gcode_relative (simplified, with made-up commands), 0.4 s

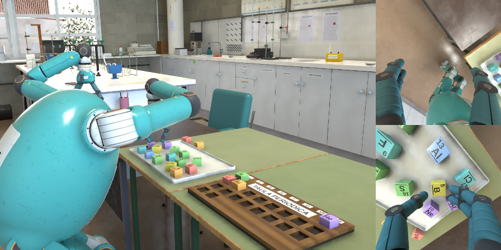R 423 162 826, 0 -1 -100, -67 74 -1, 40, tips 0 -29 146, 12 28 147, -12 28 147. L 221 462 979, -1 1 -100, 69 -72 -1, 126, tips 0 75 145, 12 -74 147, -12 -74 147. Base. Camera -267 -1229 1251, 51 83 -23, 85 -53 -2

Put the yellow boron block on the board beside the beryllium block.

T1 G91 G1 X0.2 Y1.0 Z-2.2 A0.0 B0.0 C0.0 S40.1
